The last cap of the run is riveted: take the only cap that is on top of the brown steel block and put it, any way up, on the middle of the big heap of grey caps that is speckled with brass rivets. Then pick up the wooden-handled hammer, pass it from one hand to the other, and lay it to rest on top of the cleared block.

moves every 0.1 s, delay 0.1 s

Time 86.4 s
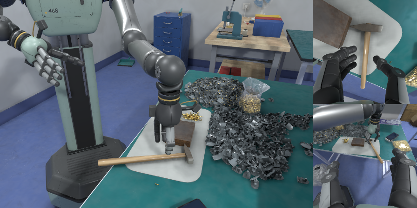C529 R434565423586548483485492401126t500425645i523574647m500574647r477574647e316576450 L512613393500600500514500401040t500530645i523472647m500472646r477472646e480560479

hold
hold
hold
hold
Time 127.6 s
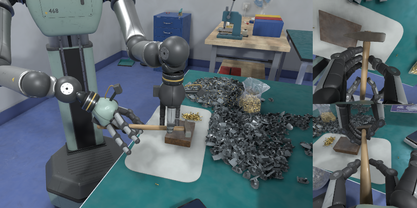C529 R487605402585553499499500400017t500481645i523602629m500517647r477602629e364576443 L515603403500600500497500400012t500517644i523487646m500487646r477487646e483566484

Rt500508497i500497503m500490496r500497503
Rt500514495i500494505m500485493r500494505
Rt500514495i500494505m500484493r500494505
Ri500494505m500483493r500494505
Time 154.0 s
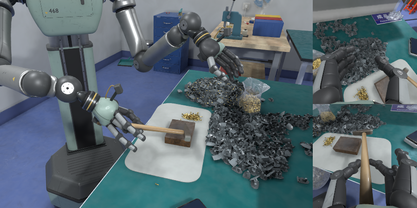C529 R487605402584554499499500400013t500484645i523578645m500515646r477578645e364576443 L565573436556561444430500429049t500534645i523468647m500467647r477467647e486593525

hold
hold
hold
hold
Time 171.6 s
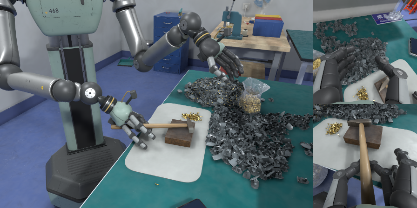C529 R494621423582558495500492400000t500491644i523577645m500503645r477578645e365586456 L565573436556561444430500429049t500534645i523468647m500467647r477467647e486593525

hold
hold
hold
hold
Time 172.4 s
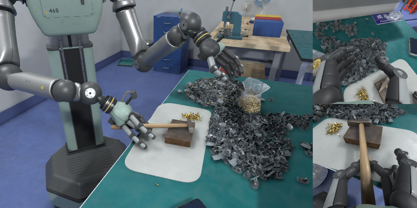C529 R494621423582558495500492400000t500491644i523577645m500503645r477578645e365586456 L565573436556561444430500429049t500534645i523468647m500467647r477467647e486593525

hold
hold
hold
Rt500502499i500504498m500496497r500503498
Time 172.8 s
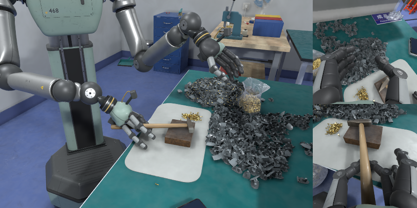C529 R494621423582558495500492400000t500491644i523577645m500503645r477578645e365586456 L565573436556561444430500429049t500534645i523468647m500467647r477467647e486593525

Rt500485502i500515492m500516502r500514492
Rt500471502i500518489m500529503r500520488
Rt500472502i500518489m500535502r500517489
Rt500475500i500514490m500528500r500512491
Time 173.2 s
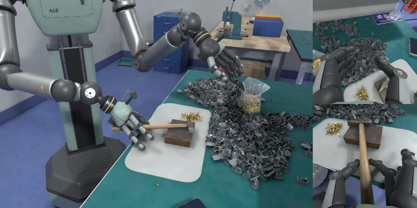C529 R494621423582558495500492400028t500475646i523591638m500521647r477593637e365586456 L565573436556561444430500429049t500534645i523468647m500467647r477467647e486593525

Rr500507494
hold
hold
hold
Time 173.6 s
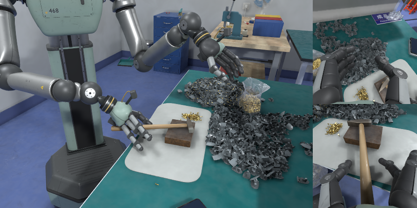C529 R494621423582558495500492400068t500457645i523602630m500543647r477602630e365586456 L565573436556561444430500429049t500534645i523468647m500467647r477467647e486593525

hold
hold
R499498501
hold
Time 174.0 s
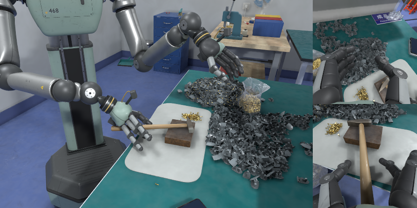C529 R494621423582558495500492400069t500456645i523602630m500543647r477602629e365586456 L565573436556561444430500429049t500534645i523468647m500467647r477467647e486593525

hold
R499499500
hold
hold
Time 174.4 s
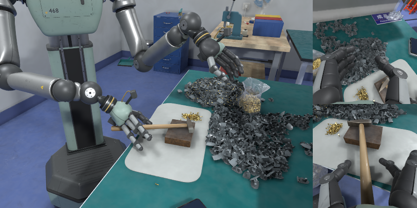C529 R494621423582558495500492400069t500456645i523602630m500543647r477602629e365586456 L565573436556561444430500429049t500534645i523468647m500467647r477467647e486593525

R499498501
hold
hold
R499499500
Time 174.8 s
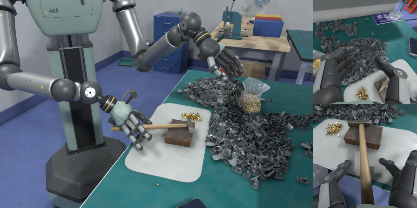C529 R494621423582558495500492400069t500456645i523602630m500543647r477602629e365586456 L565573436556561444430500429049t500534645i523468647m500467647r477467647e486593525

R499498500
R499491500
R499481500
R497469500
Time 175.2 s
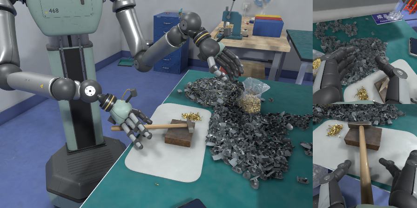C529 R494618423582558495500492400069t500456645i523602630m500543647r477602629e365586455 L565573436556561444430500429049t500534645i523468647m500467647r477467647e486593525

R495460499500501500500
R485458496501503500500
R474460492502506499500e485496491
R465466489503508499500
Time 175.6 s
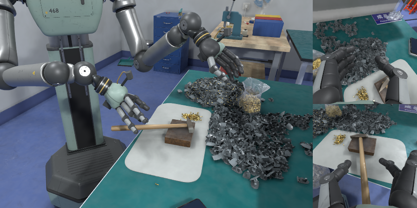C529 R490602422581558493496493400069t500456645i523602630m500543647r477602629e364584453 L565573436556561444430500429049t500534645i523468647m500467647r477467647e486593525

R460472487503509499500
R461477488503508499500
R466480489503507499500
R472483491502506500500
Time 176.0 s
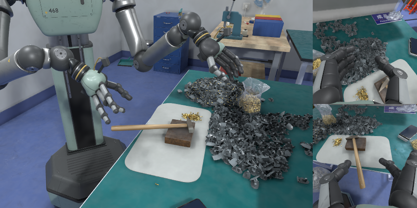C529 R473590416581557485483498401069t500456645i523602630m500543647r477602629e353584451 L565573436556561444430500429049t500534645i523468647m500467647r477467647e486593525

R477485493502505500500
R482488494501504500500
R486492496501503500500
R492495498
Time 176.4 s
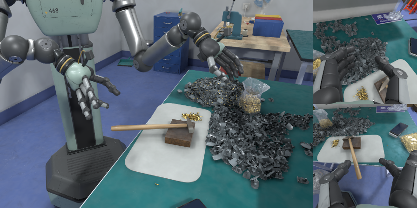C529 R464585413580557480476500403069t500456645i523602630m500543647r477602629e347583450 L565573436556561444430500429049t500534645i523468647m500467647r477467647e486593525

hold
hold
hold
hold
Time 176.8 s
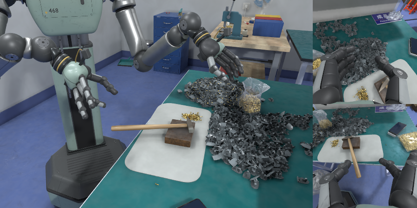C529 R463584412580557480475500403069t500456645i523602630m500543647r477602629e346583449 L565573436556561444430500429049t500534645i523468647m500467647r477467647e486593525

hold
R500500501
hold
hold
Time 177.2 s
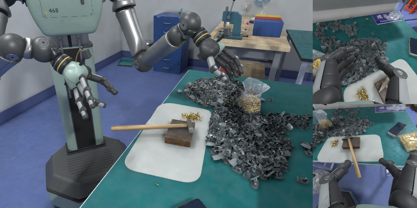C529 R463584413580557480475500403069t500456645i523602630m500543647r477602629e347583449 L565573436556561444430500429049t500534645i523468647m500467647r477467647e486593525

R499499501
hold
hold
hold
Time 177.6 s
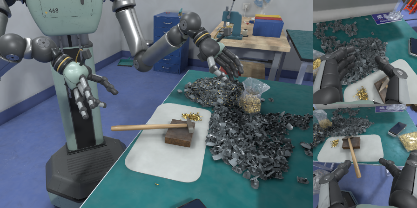C529 R463584413580557480475500403069t500456645i523602630m500543647r477602629e347583449 L565573436556561444430500429049t500534645i523468647m500467647r477467647e486593525

hold
hold
hold
hold
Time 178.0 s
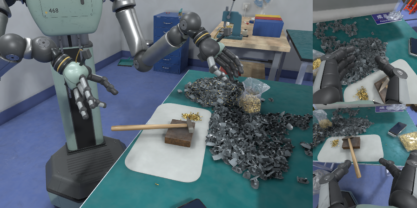C529 R463584413580557480475500403069t500456645i523602630m500543647r477602629e347583449 L565573436556561444430500429049t500534645i523468647m500467647r477467647e486593525

hold
hold
hold
hold
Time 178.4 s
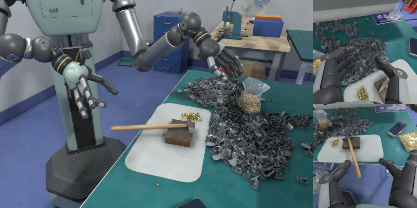C529 R463584413580557480475500403069t500456645i523602630m500543647r477602629e347583449 L565573436556561444430500429049t500534645i523468647m500467647r477467647e486593525

hold
hold
hold
hold
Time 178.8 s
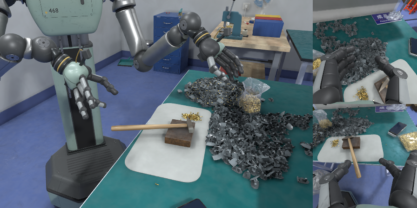C529 R463584413580557480475500403069t500456645i523602630m500543647r477602629e347583449 L565573436556561444430500429049t500534645i523468647m500467647r477467647e486593525

hold
hold
hold
hold
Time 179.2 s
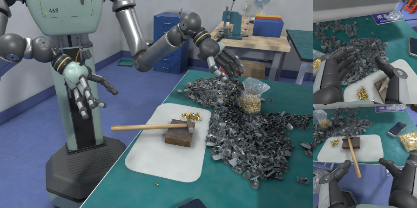C529 R463584413580557480475500403069t500456645i523602630m500543647r477602629e347583449 L565573436556561444430500429049t500534645i523468647m500467647r477467647e486593525

hold
hold
hold
hold
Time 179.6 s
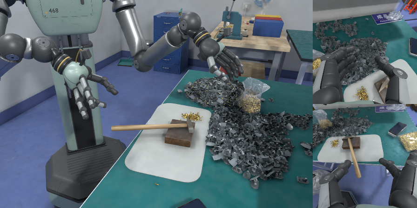C529 R463584413580557480475500403069t500456645i523602630m500543647r477602629e347583449 L565573436556561444430500429049t500534645i523468647m500467647r477467647e486593525

hold
hold
hold
hold
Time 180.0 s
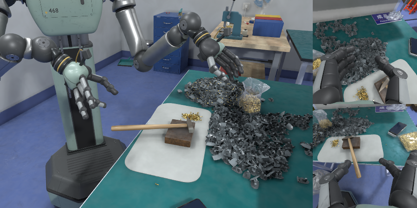C529 R463584413580557480475500403069t500456645i523602630m500543647r477602629e347583449 L565573436556561444430500429049t500534645i523468647m500467647r477467647e486593525

hold
hold
hold
hold
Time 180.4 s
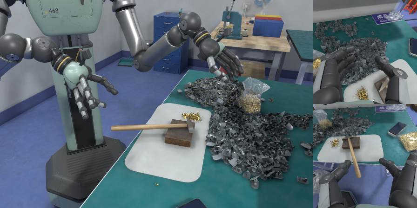C529 R463584413580557480475500403069t500456645i523602630m500543647r477602629e347583449 L565573436556561444430500429049t500534645i523468647m500467647r477467647e486593525

hold
hold
hold
hold
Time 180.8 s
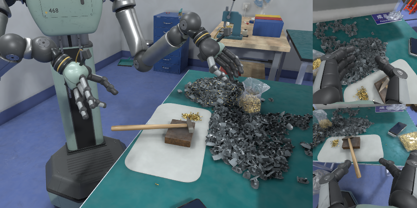C529 R463584413580557480475500403069t500456645i523602630m500543647r477602629e347583449 L565573436556561444430500429049t500534645i523468647m500467647r477467647e486593525

hold
hold
hold
hold
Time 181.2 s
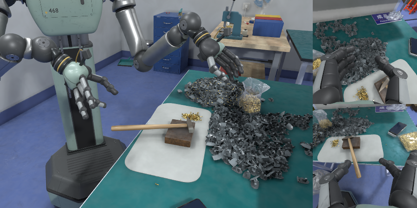C529 R463584413580557480475500403069t500456645i523602630m500543647r477602629e347583449 L565573436556561444430500429049t500534645i523468647m500467647r477467647e486593525

hold
hold
hold
hold
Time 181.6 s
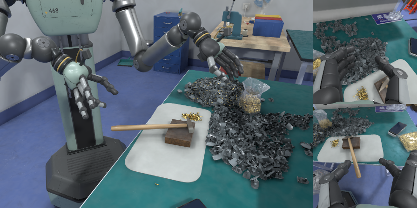C529 R463584413580557480475500403069t500456645i523602630m500543647r477602629e347583449 L565573436556561444430500429049t500534645i523468647m500467647r477467647e486593525

hold
hold
hold
hold
